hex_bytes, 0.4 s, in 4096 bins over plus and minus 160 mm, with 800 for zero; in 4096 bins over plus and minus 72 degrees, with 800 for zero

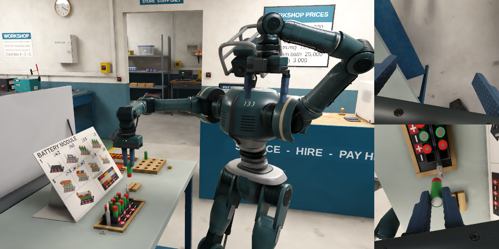R -238 429 1088, 0 100 1, -98 0 22, 17. L 235 116 845, 0 100 0, 68 0 -73, 110. Base. Camera 610, 0 23 97, 100 -1 0

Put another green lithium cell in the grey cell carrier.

9527A49F9800805800FFE800800800800800800000800800800
